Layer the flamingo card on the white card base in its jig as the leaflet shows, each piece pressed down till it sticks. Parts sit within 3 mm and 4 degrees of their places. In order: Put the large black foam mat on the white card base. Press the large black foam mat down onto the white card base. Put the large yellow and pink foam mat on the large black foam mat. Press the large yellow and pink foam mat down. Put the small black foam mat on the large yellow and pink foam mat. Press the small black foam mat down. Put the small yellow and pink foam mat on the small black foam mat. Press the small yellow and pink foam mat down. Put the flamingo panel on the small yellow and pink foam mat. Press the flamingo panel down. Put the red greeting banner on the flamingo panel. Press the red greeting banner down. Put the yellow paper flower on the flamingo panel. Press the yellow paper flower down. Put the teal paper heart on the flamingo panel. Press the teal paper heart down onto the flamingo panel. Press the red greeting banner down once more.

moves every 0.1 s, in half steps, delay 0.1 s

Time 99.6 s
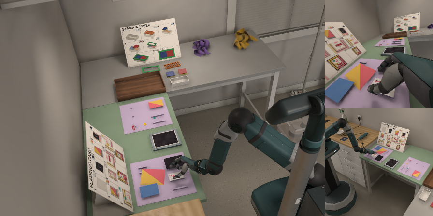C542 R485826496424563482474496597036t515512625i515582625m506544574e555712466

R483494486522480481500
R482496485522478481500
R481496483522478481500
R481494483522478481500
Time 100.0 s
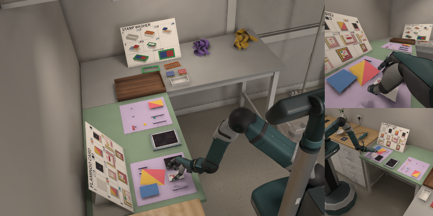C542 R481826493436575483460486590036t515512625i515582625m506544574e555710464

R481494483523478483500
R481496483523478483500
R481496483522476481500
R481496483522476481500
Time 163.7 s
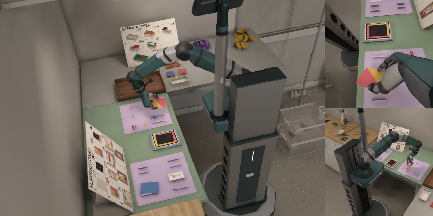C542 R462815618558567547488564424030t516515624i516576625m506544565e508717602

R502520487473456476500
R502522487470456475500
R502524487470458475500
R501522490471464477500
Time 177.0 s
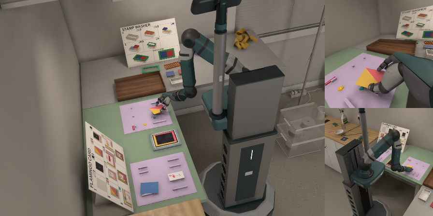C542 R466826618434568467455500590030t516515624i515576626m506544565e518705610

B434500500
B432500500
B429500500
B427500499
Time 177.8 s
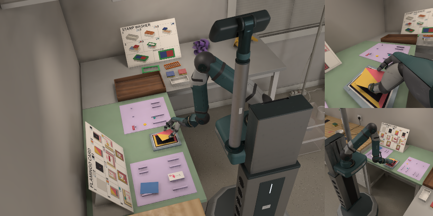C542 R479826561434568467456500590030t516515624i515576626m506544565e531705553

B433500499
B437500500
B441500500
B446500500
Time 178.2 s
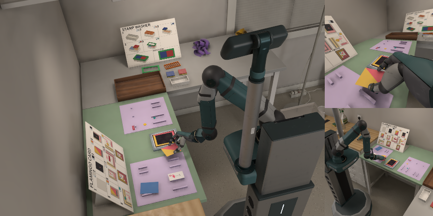C542 R485826533434568468456500590030t516515624i515576626m506544565e537705525

B452500499
B458500499
B465500500
B473500500
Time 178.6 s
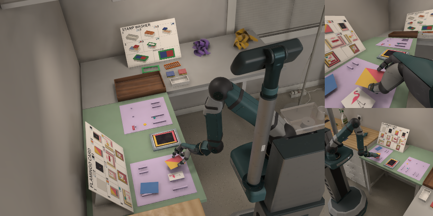C542 R490826513434568468456500590030t516515624i515576626m506544565e541705504

B481500500
B489500500
hold
hold
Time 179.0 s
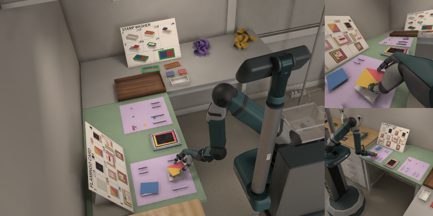C542 R492826504434568468456500590030t516515624i515576626m506544565e543705496

hold
hold
R495500516500504500500
R492500539500508500500
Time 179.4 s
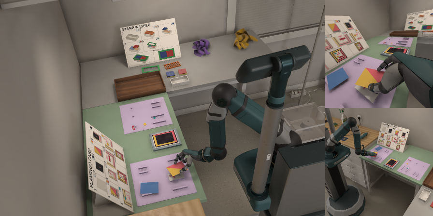C542 R492826504434568468456500590030t516515624i515576626m506544565e543705496

R484498563500512500500
R479496582500516500500
R475498596500518500500
R476498602500518500500
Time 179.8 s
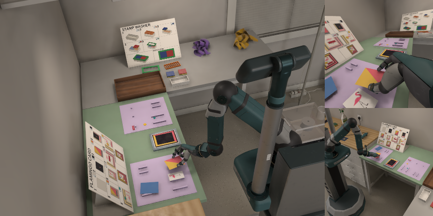C542 R488826516431568473464500593030t516515624i515576626m506544565e545705501

R477498604502516499500
R477496604502516499500
R476498607501516502500
R477498604501514502500
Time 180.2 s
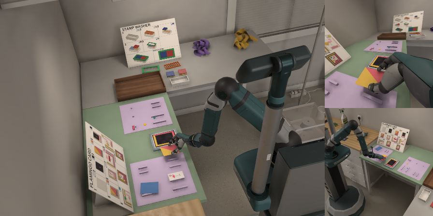C542 R482825538429568481475500597030t516515624i515576626m506544565e548707509

R481498595500512500500
R483498582500510500500
R489498563500508500500
R495498544
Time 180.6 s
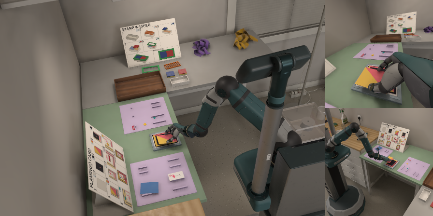C542 R477825557427567488484500599030t516515624i515576626m506544565e549711516

R497498524502502499500
hold
hold
hold
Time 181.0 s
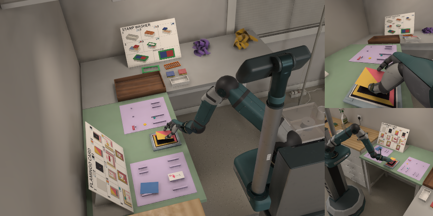C542 R476825563427568490486500599030t516515624i515576626m506544565e550712518

R500506500
R498514501501498497500
R498522501502498495500
R498526501501498493500
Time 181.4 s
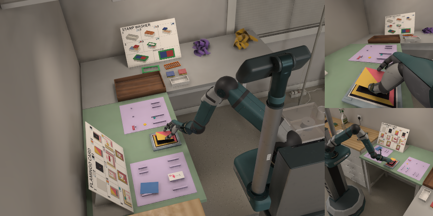C542 R476827563428569490485499599030t516515624i515576626m506544565e549713518

R500522500500498496500
R500514500
R503510501
R501508502
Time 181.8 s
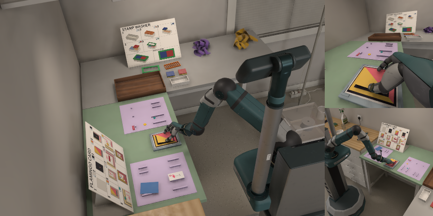C542 R476831563430571489484500599030t516515624i515576626m506544565e548716519

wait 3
Rt500505499i500496499
Rt500502500i500499500m500500504
Rt500498500i500504500m500499507
Rt499497500i500505500m500499508
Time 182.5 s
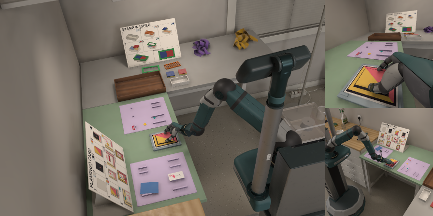C542 R476832563430571489484500599030t516515624i515576625m506544566e548717519

Rt499496500i500505500m500500506
hold
Ri500501500
Rt499498500
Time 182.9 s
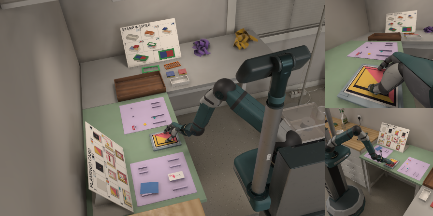C542 R476832563430571489484500599035t515512624i515582626m506543574e548717519

R502496499
R502490499
R500488500t499500500
Rt500501500
hold
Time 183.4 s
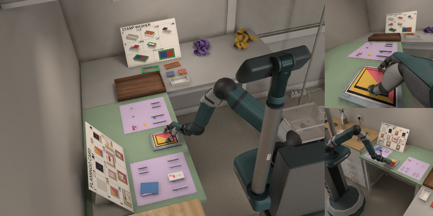C542 R476830563430571489484500599037t515511624i515582626m506543574e548716519

hold
Rt501512500i500488500
R500502500
Rt500501500i500499500
R500502500t500506499i500495499m500500499
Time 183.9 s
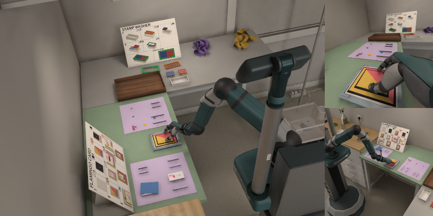C542 R476830563430571489484500599024t515519625i515573626m506543574e548716519

Rt500499500i500497500m499500500
R500502500t500506499i500490499m500500499
R500502500t500509499i501489498m500500497
R502504499t500502500i500498500m500500501
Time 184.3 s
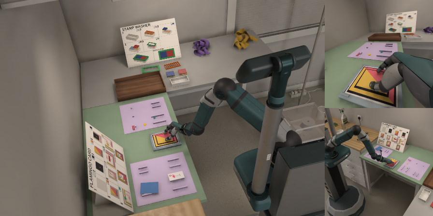C542 R476831563430571489484500599020t515522624i515569625m506543574e548716519

R502506499i500504501m500500501
R501508502
R501508502
R500510500i499502500
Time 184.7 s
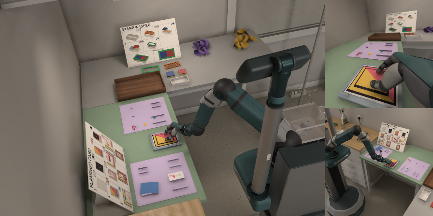C542 R476832563430570489484500599016t516525624i516568625m506543574e548717519

R500510500
Rt498498501i499503500
Ri499503500
Rt497498501
Ri498503500
Rt496497500i498503500
hold
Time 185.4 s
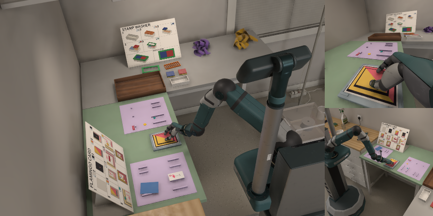C542 R476832563430570489484499599016t517525625i515569625m506543574e547717519

Rt495497500i498503501
R503506501t495490500i499510501
R504492498t495484500i499516501
R506478490497500499500t495482500i499518500
R515474460493500504500t497488499i500509499
R525478429489502508500t502500500i501498500
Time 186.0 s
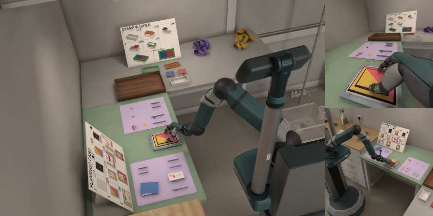C542 R476830562430570489484500599036t512512625i514583626m506543574e548715518

R531488410487500509500t503505500
R530494401485500510500i501495500
R531496399482500510500
R532496400482498510500
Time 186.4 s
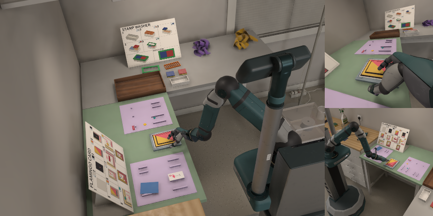C542 R482827545425564483485508598035t514512624i515581626m506543574e549708512

R528496409486498508500
R523498421488496507500
R515500439489498506500
R510500456493498504500
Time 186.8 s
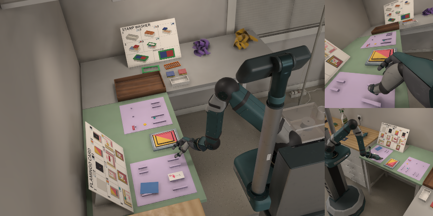C542 R489826526422558476483518597033t515513624i515580625m506543574e547705505

R504500475496498500500
hold
hold
hold
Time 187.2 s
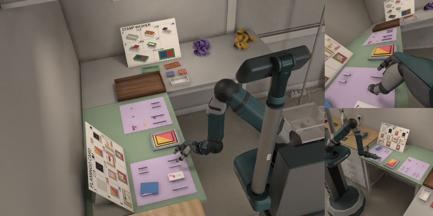C542 R490825520422556473482521596033t515513624i515580625m506543574e546705503

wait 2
B495500500
B483500500
B467500500
B456500500
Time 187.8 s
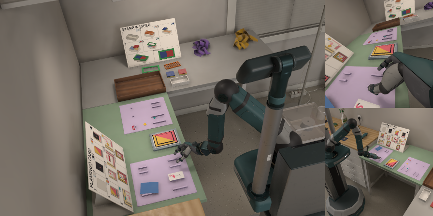C542 R490826518422556473482521596033t515513624i515580625m506543574e547705500

B454500500
B462500500
B477500500
hold
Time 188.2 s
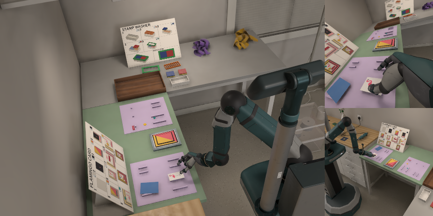C542 R494825500422556473482521596033t515513624i515580625m506543574e550705483

hold
hold
hold
hold
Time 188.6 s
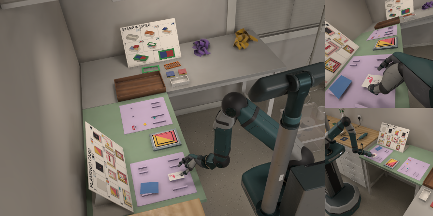C542 R495826498422556473482521596033t515513624i515580625m506543574e551705481

hold
R492516502499500498500
R483532502498500496500
R483536502
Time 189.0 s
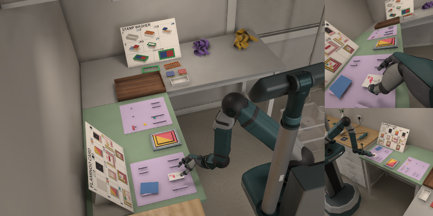C542 R494827498422556473482521596033t515513624i515580625m506543574e550706481

R489530501499500498500
R498522501
R500514500
R500508500
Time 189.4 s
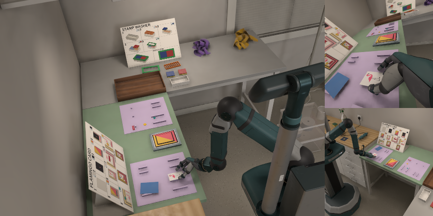C542 R492833498423557472481523596033t515513624i515580625m506543574e547712482

hold
R500502500
hold
Ri499502500
R499502498500500500500
R499504498501500502500i498502501
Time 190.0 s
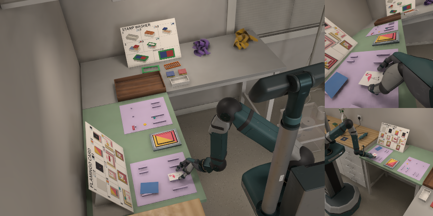C542 R492834499423557472482522596032t515513624i516578625m506543574e546713483

hold
Ri498503501
hold
Ri499504500
Rt500506500i499493500
Rt501512500i500487499
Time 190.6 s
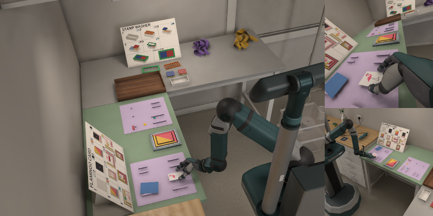C542 R492834499422556472481521596032t515514624i515578626m506543574e546713483

Rt500512500i500487499
Rt500511500i500492499
Rt500501499i500496499
R501502497t500505498i501491498m500500498
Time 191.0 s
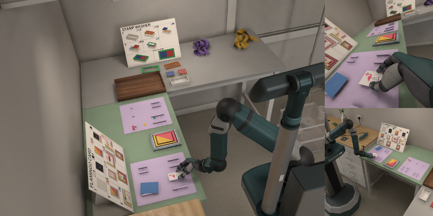C542 R491834499422556472481521596021t515521625i515571626m506543574e546713483

Rt500505498i501490498m500500497
Rm500500497
Rm500500497
R499498498m500500497
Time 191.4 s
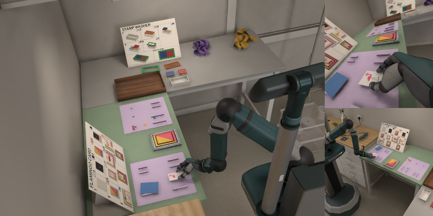C542 R492834499422556472481522596022t515520624i515570626m506543571e546713483

R499496498
R500490500t500506499i500492498m500500497
R500484500t500504500i500495499
R500476500
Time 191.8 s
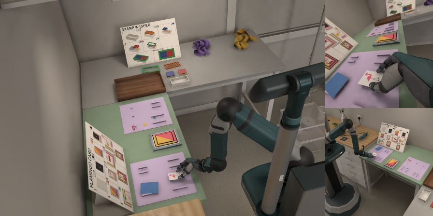C542 R492833499422556472481522596023t515519624i515570626m506543568e546712482

R500470500i501495499
R500472500t500505499m500500501
R500478500
R500486500
